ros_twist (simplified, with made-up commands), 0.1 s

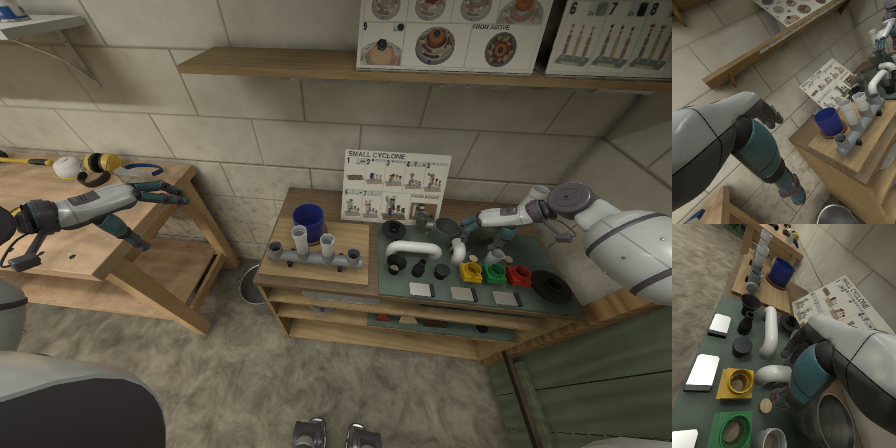R 620 -418 148, 1 1 -100, 39 92 1, 62, tips 21 17 153, 30 99 154, 6 99 154. L 444 482 335, 36 -20 -91, -79 45 -41, 119, tips 21 14 152, 30 -130 154, 6 -130 154. Base. Camera 121 8 754, 65 7 -75, 11 -99 0

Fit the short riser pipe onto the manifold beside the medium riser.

right_twist: {linear: {x: 0.028, y: -0.241, z: -0.038}, angular: {x: -0.01, y: 0.02, z: 0.33}}
right_gripper: {position: 0.062}
right_thumb: {thumb_x: 0.000, thumb_y: 0.000, thumb_z: 0.000}
right_index: {index_x: 0.000, index_y: 0.000, index_z: 0.000}
right_middle: {middle_x: 0.000, middle_y: 0.000, middle_z: 0.000}
left_twist: {linear: {x: 0.000, y: 0.000, z: 0.000}, angular: {x: 0.00, y: 0.00, z: 0.00}}
left_gripper: {position: 0.119}
left_thumb: {thumb_x: 0.000, thumb_y: 0.000, thumb_z: 0.000}
left_index: {index_x: 0.000, index_y: 0.000, index_z: 0.000}
left_middle: {middle_x: 0.000, middle_y: 0.000, middle_z: 0.000}
cmd_vel: {linear: {x: 0.000, y: 0.000}, angular: {z: 0.00}}
